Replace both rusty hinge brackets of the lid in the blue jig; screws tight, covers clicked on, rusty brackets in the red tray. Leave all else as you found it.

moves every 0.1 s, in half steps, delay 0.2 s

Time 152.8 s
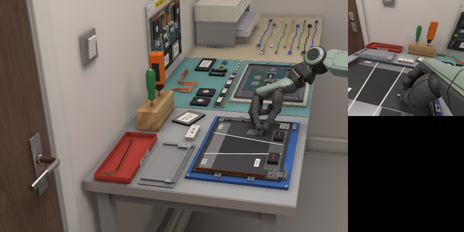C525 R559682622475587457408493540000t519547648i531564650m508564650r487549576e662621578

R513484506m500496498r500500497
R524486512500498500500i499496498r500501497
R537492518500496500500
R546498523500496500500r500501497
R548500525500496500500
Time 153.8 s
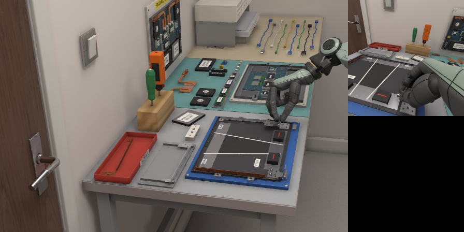C525 R575678629476587456407492536000t519547649i531564650m508564650r487551568e662620575

hold
R510500500
R520500501
R529500502502498500500
R533500501502496498500
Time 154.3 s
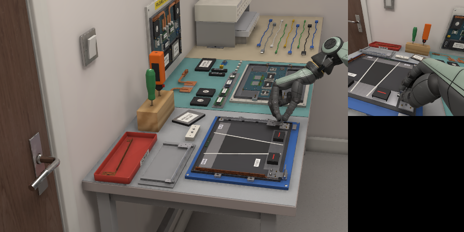C525 R577678630477587456407493535000t519547649i531564650m508564650r487551568e661620574

R535502501
R533502503500496500500
R523504502
R510506500
R504506499
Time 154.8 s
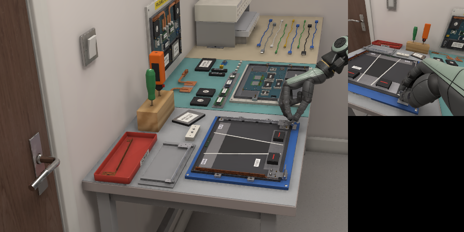C525 R586679630478587456406493532000t519547649i531564650m508564650r487551568e661620572

hold
hold
hold
R500500500502500500500
R500504500
R500506500
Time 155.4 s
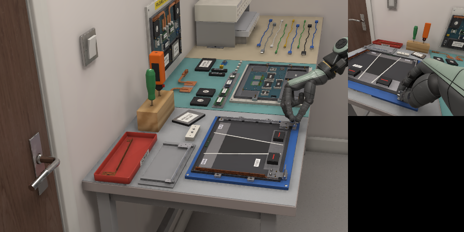C525 R586680630479588457406493532000t519547649i531564650m508564650r487551568e661620572

R500506500
R500506500
hold
R500502500
hold
